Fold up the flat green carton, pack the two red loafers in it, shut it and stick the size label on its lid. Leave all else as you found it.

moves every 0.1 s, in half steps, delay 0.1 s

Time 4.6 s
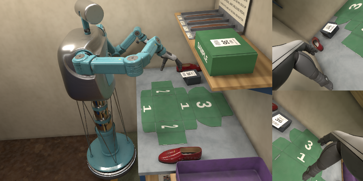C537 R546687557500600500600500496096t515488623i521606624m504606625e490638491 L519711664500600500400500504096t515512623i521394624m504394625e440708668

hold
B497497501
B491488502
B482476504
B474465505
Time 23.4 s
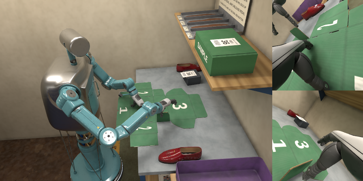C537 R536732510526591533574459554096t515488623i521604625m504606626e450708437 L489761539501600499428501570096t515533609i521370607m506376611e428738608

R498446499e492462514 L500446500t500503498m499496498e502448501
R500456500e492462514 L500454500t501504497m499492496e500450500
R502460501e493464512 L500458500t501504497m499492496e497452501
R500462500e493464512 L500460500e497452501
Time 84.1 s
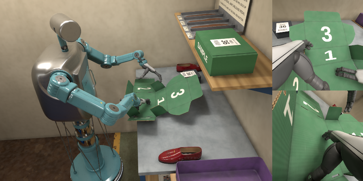C537 R492762541501600501563499578096t513464606i521630607m504631608e455689457 L511728583484572432404474496096t515536606i521370607m504370608e427706632

L502500501
R500500504499502502500m500498501 L520502517499504497500
R502496515499504502500t502499500 L545508538499510497500
R506496529500506500500 L541520552498510499500
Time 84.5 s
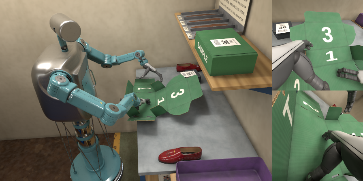C537 R492762542501600501564499577096t515464606i521630607m504629609e455689458 L515728587482572433403475499096t515536606i521370607m504370608e431704632

R507496539500508500500 L516532556499508502500
R506498545500510500500t499500500m500501499 L497528540
R505498547500510500500t499500500 L496512519
R506504541500510500500
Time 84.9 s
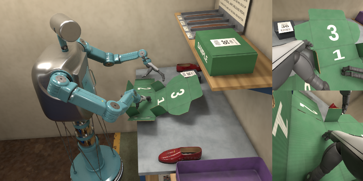C537 R493761550500600501568499573096t515463606i521630607m504629609e455691464 L517733595479571433404474503096t515536606i521370607m504370608e432702633

R506508534500508500500
R504514521
R499520509
R499520502m501500501
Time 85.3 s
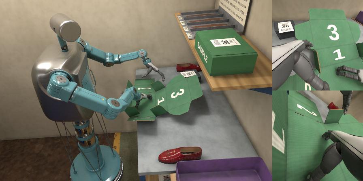C537 R494763556501600501571498570096t514463606i521630607m503631607e455693472 L517733595479571433403474502096t515536606i521370607m504370608e432702633

Rt501501501
R499518497m502499502
hold
Rt502501502m502498503
Rt502502502
Rm502497503
Rt502502502m502497503
hold
Rm501497504 L502500501502500501500
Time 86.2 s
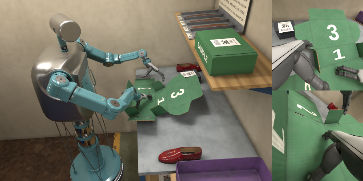C537 R494763556502600501571498570096t515463605i521630607m504632607e455693472 L517733595479571433403474502096t515536606i521370607m504370608e432702633

Rt502503503
Rm501496504
hold
L500504500
Rt502503504 L490508489
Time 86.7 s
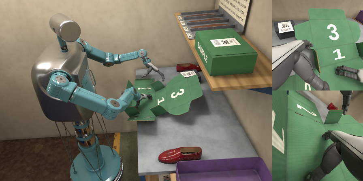C537 R494762556502600502571498570096t515463605i521630607m504631608e454693472 L517733595479572434404474502096t515536606i521370607m504370608e432702633

L481512482
Rt502504504m502496503 L478512482
L475508487498502499500
Rm502495503 L469502493498506499500
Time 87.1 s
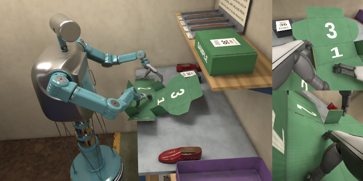C537 R494762556502600501571498570096t515463606i521630607m504631608e455693472 L513734591479572434403474502096t515536606i522370607m504370608e428705634

L460498497500508500500
L455496501500508500500
L450498503500508500500i498502501
L450502503500508500500i497502502m501501501
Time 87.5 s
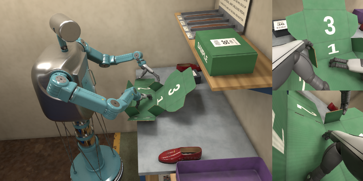C537 R495762556502600501571498570096t515463605i521630607m504631608e455693472 L506733591478572435403476506096t515536606i523369606m504369607e423706636

Rt501504504m501494503 L450508503501508498500
L451514501500506496500i496503502
Rm501494504 L452520499500504496500
L454524498499502495500
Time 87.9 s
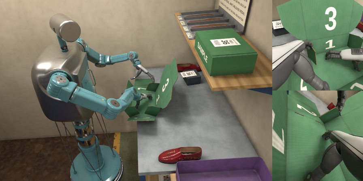C537 R495763556501600501571498570096t515463606i521630607m504631607e455693472 L495734591478574436403479510096t515536606i522369607m504369608e413707641

Rt502505504 L459526499500502493500m501501501
L466526498500502493500
Rm502493504 L473526498500500496500
L485522498499500497500m502501501
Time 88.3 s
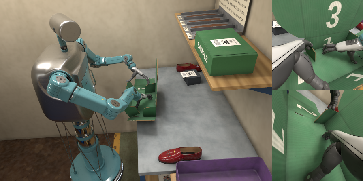C537 R494762556502600501571498570096t515463605i521630607m504631607e455693472 L486739591482575436402486511096t515536606i521370607m504369608e401709642

L496520500i498503502
Rm501493505
L497512501i496505504
Rt501505504 Li495506504
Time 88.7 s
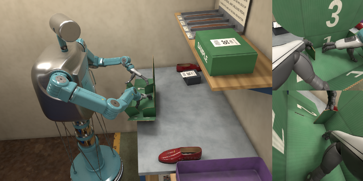C537 R495763556502600501571498570096t515463605i521630607m504631607e455693472 L485740591485575436401489511096t515536606i523368605m505370609e399710642

Rm502492505
Ri500499501 L500510500i494508504m499500500
R497504498t500508508i500493506m500491507
R497482498t500513511i500488510m500487510e509484493 Li494508505
R494454499500504500500i500487510m500486510e512478484
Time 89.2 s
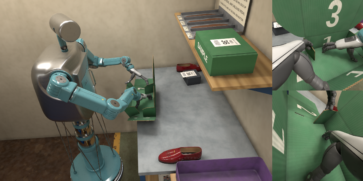C537 R494762556501600501571498570096t515465608i521626611m504629611e455692472 L485740591485575436401490511096t515536606i523369606m504370609e399710642

R489430498505510496500t500510507i500487509m500487509e509480473 Li494508505m501499499
R478414498510514492500t500506504i500487508m500488508e506486466 Li493508505
R465408500510514492500i500493504m500489506
R451410504511514493500t500503502i500493503m500494503
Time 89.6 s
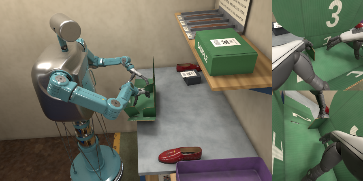C537 R492749556504600504575494566096t515477617i521612621m504613622e456689467 L485740591485575436401490511096t515536606i523370606m503370608e399710642

R440414506514514492500t500504502m500497501
R428438508518516490500t500508504 Li493504502
R418464512521518489500t500507502i500497501m500496501e476536502 Li493503501m503499500
R429504514520516482500t500498499i500504499m500500501 Li492502500
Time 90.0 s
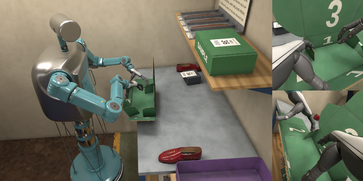C537 R480732557512598514581482556096t515483621i521601626m504607625e455691463 L485740591485575436401490511096t515536606i522374610m503370608e399710642

R450542514515514474500t500502501 Li492501500
R475556511509510468500t500509503i500498501m500497501 Li492500500m504499501
R494546506503508467500t501520505i500490503m500493501 Li492500499
R512520503501504475500t500501500i500503499m500500499e488514509 Li491500499m504500501
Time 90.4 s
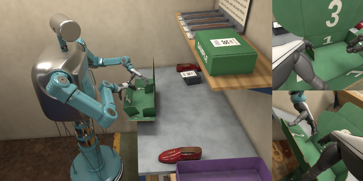C537 R469736560530592523581462544096t515487623i521603625m504606626e446702465 L485740591485575436401490511096t515536606i522373609m503369607e399710642

R528498500500502488500e508492502
R540484498 L502510501i491500499m505501501
R541484497t500496499 Li491499498
R540486498t500498500m500501500 L502510501i490499498
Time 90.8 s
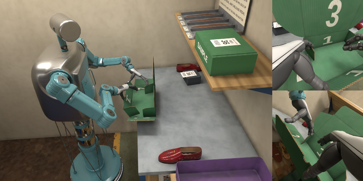C537 R474737560541588523578453542096t515489623i521605624m504605625e446703466 L485740591485575436401490511096t515536606i522372609m503369608e399710642

R539488497 Li490499498
R529492499 L501512498501496503500i490499498
R514498499 L499518495500490496500m506502502
Rt500503501 L498522492501486491500i489499498
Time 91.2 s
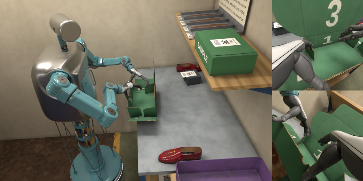C537 R481735560541588522578453542096t515486622i521606624m504606625e448700465 L485741591486576436401491510096t515536606i522371608m503368607e398710642

L496524491499486490500m506503502
Rt500503501 L500520493499490495500i489499498
Rt499503501 Lm506504502
Rt499503501
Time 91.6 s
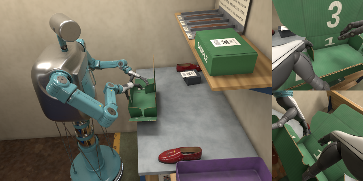C537 R482735560541588523578453542096t515487623i521606624m504606625e448700465 L485743589500576435400501501096t515536606i522370607m503368607e391713638

Rt499503501 Lm507505503
Rt500503501 L500510500i488500499
Lm507505503
Lm507506503
hold
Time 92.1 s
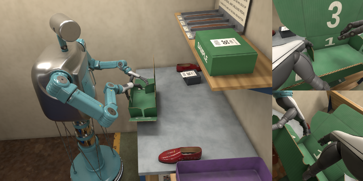C537 R482735560541588522578453542096t515488623i521606624m504606625e448700465 L485743589501576435400501501096t515536606i522370607m503368607e391713638

R504500500
Li487500498m508507503
hold
Lm508507504
Li487500498m508507504
Lt490495506i488500498
Lt490486511
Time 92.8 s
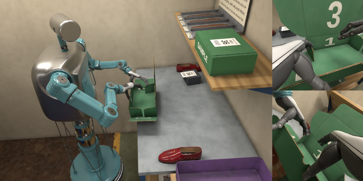C537 R482735560541588523578453542096t515488623i521606624m504606625e448700465 L485743589501576435400501501096t513535608i522370607m503369607e391713638

Lt490476514
Lt490482508
Lt491484504
Rt500499500 Lt492487501
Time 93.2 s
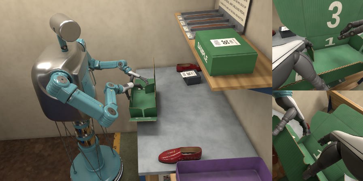C537 R482735560541588523578453542096t515490624i521606624m504606625e448700465 L485743589501576435400501501096t501515620i522370607m503368607e391713638

Lt495491501
Lt498497500
Rt500499500 Lt500502500
Lt502504500
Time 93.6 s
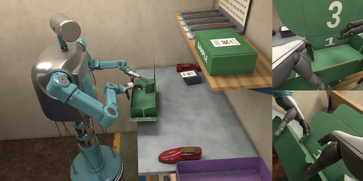C537 R482735560541588523578453542096t515489623i521606624m504606625e448700465 L485743589501576435400501501096t496506621i522370607m503368607e391713638

Lt504503500i488499497m508506503
hold
hold
R491502492502490504500i500499500m500499500
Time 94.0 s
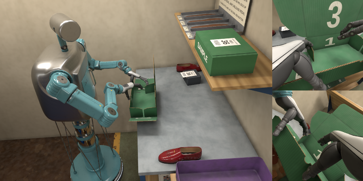C537 R482735560541588523578453542096t515488623i521606624m504606625e448700465 L485743589501576435400501501096t499511621i522370606m503368607e391713638

R481502484505480508500t500506501i500494501m500493500e508482456
R484500484507470511500t500511501i500490501m500488500
R493498489508466514500t500511501i500490501m500488500
R496498491508466514500t500513500i500488500m500488500
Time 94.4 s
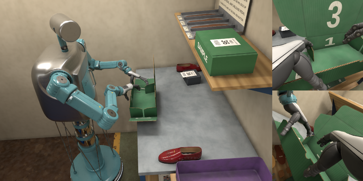C537 R479735557532589531573456552086t515496624i521597625m504597625e450697458 L485743589501576435400501501096t500511620i522370606m503368607e391713638

R494500490510466515500t500505500i500497500m500499500
R492502486511466516500t500516500i500490500m500495500
R489500484511466516500t500503500i500497500m500496500
R484500479512466514500t500508500i500495500m500496500
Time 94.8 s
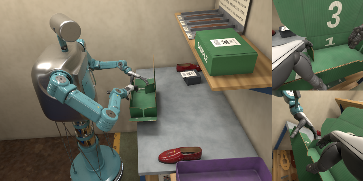C537 R476735555511589545561459568061t515511625i521586626m504588625e451687446 L485743589501576435400501501096t500511620i522370606m503368607e391713639

R481500477515466514500t500497500i500501500m500498500
R475502471518466513500t500497500
R469502465520468514500i500501500
R457502456522470513500
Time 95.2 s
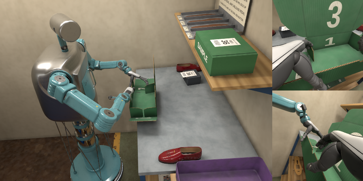C537 R471734550493584554549456575063t515508625i521586626m504587625e451682440 L485743589501576435400501501096t500511620i522370606m503368607e391713639

R447502448525474513500
R436508436531482511500
R430510426533492511500
R430512421535502507500
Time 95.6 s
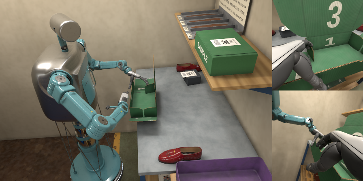C537 R457735537477569569542443571064t515508625i521586626m504587625e438686426 L485743589501576435400501501096t500511620i522370606m503368607e391713639

R436512424536512505500
R446516431533520503500
R455516438530524504500
R466516447527526502500
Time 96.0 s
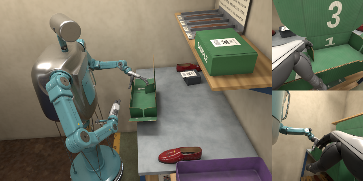C537 R446737524483552584550431553064t515507625i521586626m504587625e420692418 L485743589501576435400501501096t500511620i522370606m503368607e391713639

R472516453526528504500
R479518457524530503500
R483518462524532503500
R489516468522532502500
